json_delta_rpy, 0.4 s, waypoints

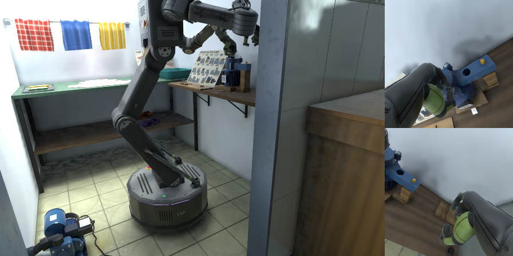R 473 -185 1036, 0 0 -100, 99 13 0, 23, tips 17 21 106, 17 73 107, 6 44 74, -10 40 66, -21 39 60. L 492 70 982, -1 1 -100, -97 -22 0, 2, tips 18 -34 106, 18 -58 108, 7 -43 69, -10 -41 62, -22 -40 56. Base. Camera -329 -1296 1027, 35 88 -32, 93 -38 -3

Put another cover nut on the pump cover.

{"right": {"position": {"x": 0.1, "y": -0.1, "z": -0.1}, "grip": 0.25, "thumb": {"thumb_x": 0.0, "thumb_y": -0.1, "thumb_z": 0.0}, "index": {"index_x": -0.4, "index_y": 0.8, "index_z": 0.3}, "middle": {"middle_x": 0.0, "middle_y": 0.0, "middle_z": 0.1}, "ring": {"ring_x": -0.1, "ring_y": 0.1, "ring_z": -0.2}, "little": {"little_x": 0.3, "little_y": 0.0, "little_z": 0.0}}, "left": {"position": {"x": 0.9, "y": -0.1, "z": -5.4}, "grip": 0.00, "thumb": {"thumb_x": 0.4, "thumb_y": -1.6, "thumb_z": -1.5}, "index": {"index_x": 0.3, "index_y": 2.0, "index_z": -0.8}, "middle": {"middle_x": -0.1, "middle_y": 0.0, "middle_z": 0.4}, "ring": {"ring_x": -0.1, "ring_y": -0.1, "ring_z": 0.2}, "little": {"little_x": 0.2, "little_y": 0.0, "little_z": 0.0}}}
